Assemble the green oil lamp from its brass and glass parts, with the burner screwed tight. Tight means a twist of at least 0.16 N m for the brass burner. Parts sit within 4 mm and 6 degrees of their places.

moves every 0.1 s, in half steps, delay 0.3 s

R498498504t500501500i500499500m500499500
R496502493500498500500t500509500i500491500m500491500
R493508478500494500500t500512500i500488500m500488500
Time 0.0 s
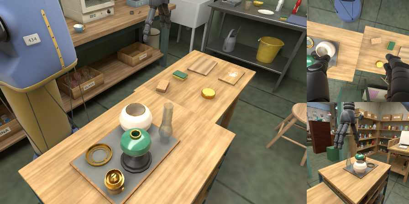C540 R508594485500600500549500587152t500408677i515590678m485590678e419492417

R488516453500488500500t500511499i500489499m500489499
R480524427500482500500t500508499i500490499m500490499
R476530410500478500500t500506500i500489500m500489500e473504431
R474532404500476500500t500506500i500488500m500488500e469504432
R474532407500476500500t500506500i500488500m500488500e469506432
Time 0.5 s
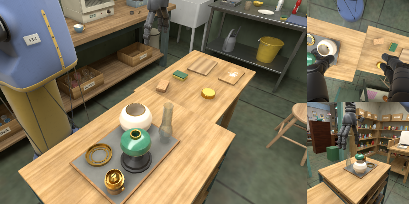C540 R506598475500600500541500591130t500422677i515575678m485575678e417493408

R475532406500476500500t500507500i500488500m500488500e467510433
R475532406498476501500t500508500i500488500m500488500e468510437
R474534404497476499500t500509500i500495500m500495500e467512440
R475534406499476498500t500509500i500495500m500495500e467512440
R476534407500478500500t500509500i500497500m500497500e468512445
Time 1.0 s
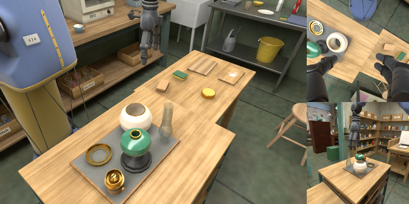C540 R499607448500600500519500598102t500432677i515557678m485557678e407495389

R475536406498478501500t500505500i500499500m500499500e468514449
R474536407498476501500t500505500i500493500m500493500e469516451
R476534407498476501500t500501500i500499500m500499500e468516452
R477534405499476498500t500504500e468516452
R475538406499476498500e469524446
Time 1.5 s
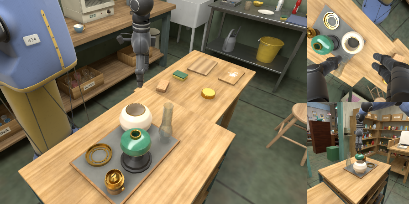C540 R492618421500600500497500600086t500444677i515552678m485552678e397498374

R475538409499476498500i500501500m500501500e474546433
R475538409498476501500t500501500e476554432
R476538407498478501500e475560430
R476540407498478501500e471552440
R475542409497476499500e471556440
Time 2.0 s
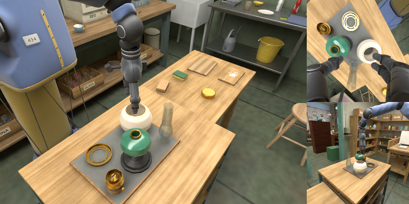C540 R485629392500600500472500596081t500447677i515551678m485551678e387506358

R476540410497476499500e471558442
R476542410500476500500e472546454
R477546412500476500500e473542460
R477546412497476499500e473558453
R479548418497478499500e477558458
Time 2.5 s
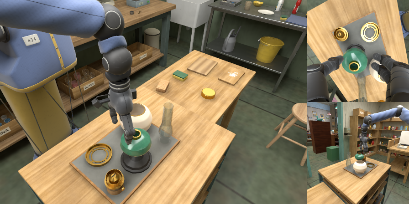C540 R480640369500600501453499588081t500447677i515551678m485551678e378520342

R480552427497480499500
R487546448497484499500e490542475
R492538474e497550473
R494526492e500544478
R498516501
